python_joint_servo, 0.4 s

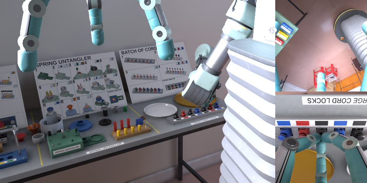R joints 29 6 107 117 25 -143 -51, 82 -522 52, 0 0 -100, 97 -24 0, 3, tips 0 -9 146, 8 4 146, -9 5 147. L joints 123 37 -109 80 -105 118 -90, 538 262 496, 0 0 -100, 0 -100 0, 142, tips 0 82 147, 71 -41 147, -71 -41 147. Torso joints 471. Base. Camera 536 581 553, -12 -93 -34, -99 15 -5
right.servo_j([0.499, 0.105, 1.864, 2.038, 0.437, -2.493, -0.890])
right.gripper.move(0.003)
right.move_thumb(0.000, -0.009, 0.146)
right.move_index(0.008, 0.004, 0.146)
right.move_middle(-0.009, 0.005, 0.147)
left.servo_j([2.139, 0.652, -1.905, 1.397, -1.836, 2.063, -1.574])
left.gripper.move(0.142)
left.move_thumb(0.000, 0.082, 0.147)
left.move_index(0.071, -0.041, 0.147)
left.move_middle(-0.071, -0.041, 0.147)
torso.move(0.471)
base.move(0.000, 0.000, 0.000)

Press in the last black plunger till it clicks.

right.servo_j([0.476, 0.093, 1.859, 2.008, 0.438, -2.456, -0.884])
right.move_index(0.008, 0.005, 0.147)
left.servo_j([2.139, 0.648, -1.904, 1.397, -1.836, 2.064, -1.572])
